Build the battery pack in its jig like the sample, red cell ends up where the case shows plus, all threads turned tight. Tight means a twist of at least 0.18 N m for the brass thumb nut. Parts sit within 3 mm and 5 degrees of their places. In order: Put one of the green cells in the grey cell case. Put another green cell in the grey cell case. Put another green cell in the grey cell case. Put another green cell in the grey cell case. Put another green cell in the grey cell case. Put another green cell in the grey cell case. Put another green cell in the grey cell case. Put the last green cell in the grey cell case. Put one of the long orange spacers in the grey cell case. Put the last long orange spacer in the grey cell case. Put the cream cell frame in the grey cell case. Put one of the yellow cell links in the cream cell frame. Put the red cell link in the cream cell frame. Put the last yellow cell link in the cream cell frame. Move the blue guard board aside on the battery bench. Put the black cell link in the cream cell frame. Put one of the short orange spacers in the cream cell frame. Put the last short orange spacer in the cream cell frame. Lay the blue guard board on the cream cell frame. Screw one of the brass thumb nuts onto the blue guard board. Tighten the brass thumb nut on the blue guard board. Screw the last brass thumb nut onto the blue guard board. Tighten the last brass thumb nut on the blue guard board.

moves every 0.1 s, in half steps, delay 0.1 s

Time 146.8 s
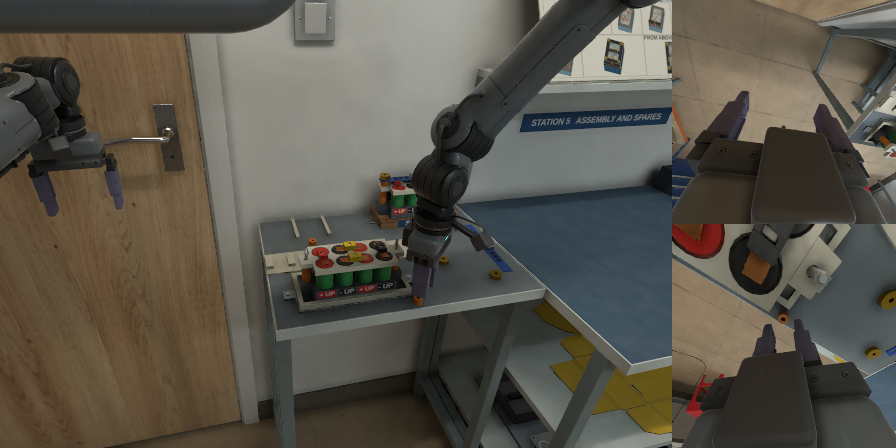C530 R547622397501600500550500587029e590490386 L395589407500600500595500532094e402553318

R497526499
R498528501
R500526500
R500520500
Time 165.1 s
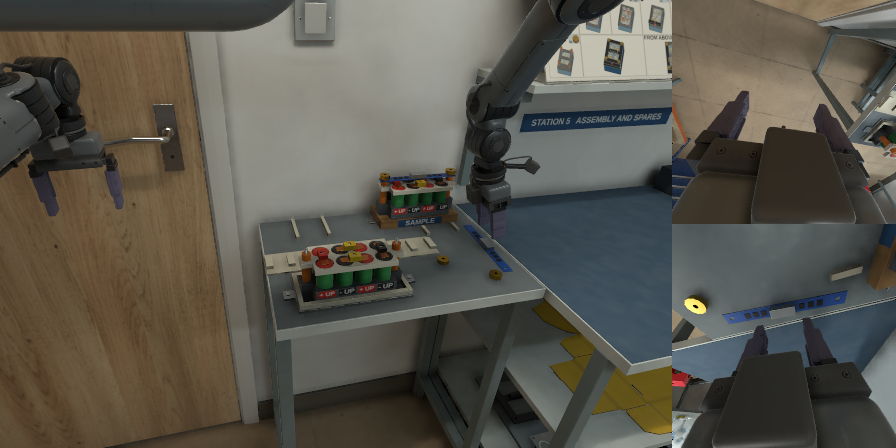C530 R595619449525597505483500599052e581496397 L395589407500600500595500532094e402553318

hold
hold
R499510498
R501520497499500498500
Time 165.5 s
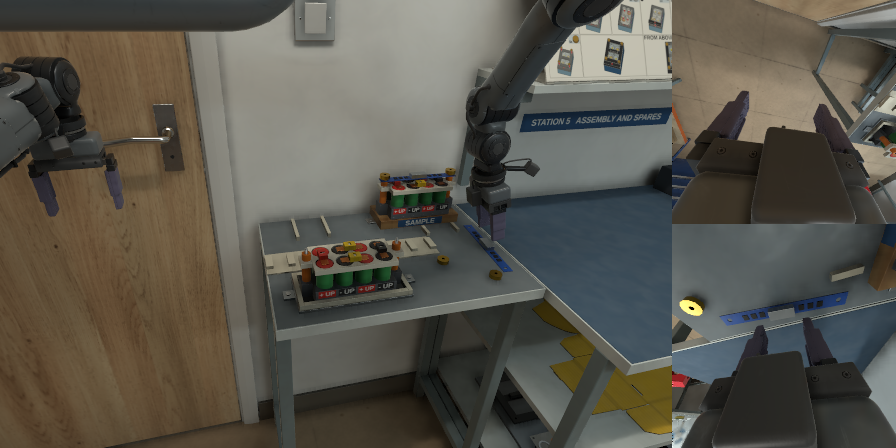C530 R595620449526597505483500599052e581496397 L395589407500600500595500532094e402553318

R499526498
R500528500
R500526500
R500518500
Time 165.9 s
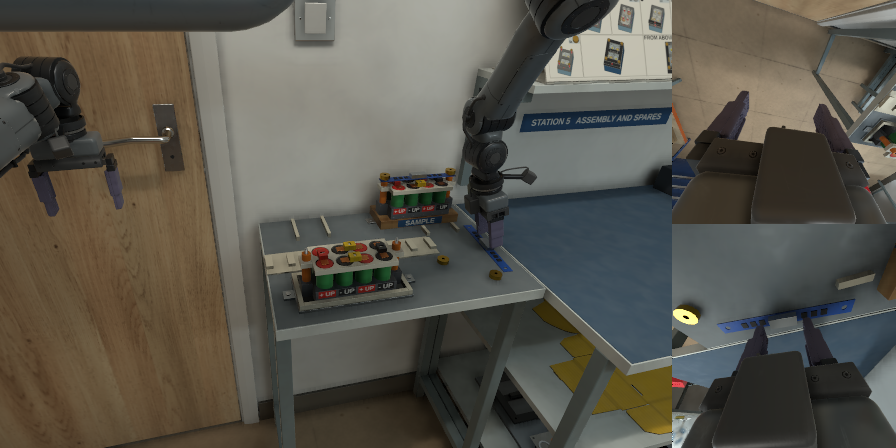C530 R595625449526596504483500599052e577501399 L395589407500600500595500532094e402553318

R500508500
R501502502
hold
R498500501500500500460
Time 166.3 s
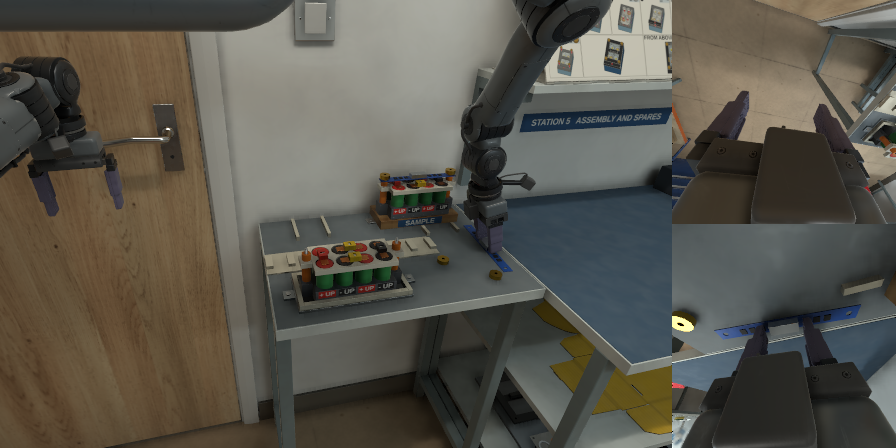C530 R596627449526596504483500599052e577502399 L395589407500600500595500532094e402553318

R500500500500500500460
R500500500500500500460
hold
R500500500500500500460
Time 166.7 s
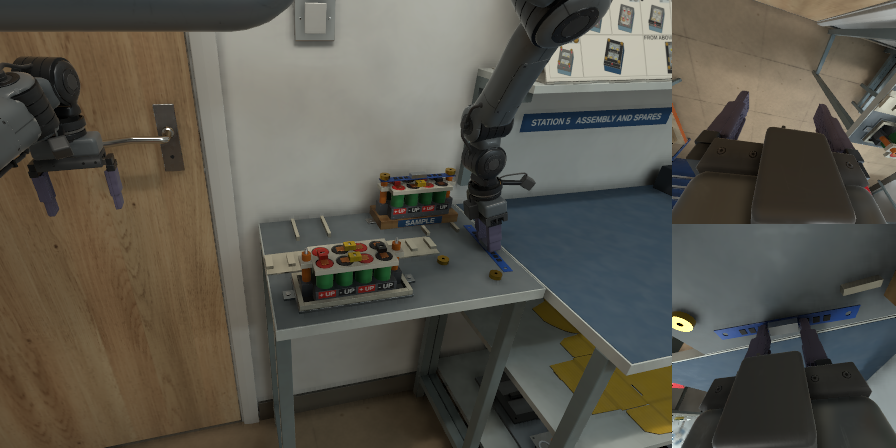C530 R595627449526596504483500599039e577502399 L395589407500600500595500532094e402553318

hold
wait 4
R492482496500494500500
R480464490500488500500
R457456479500474500500
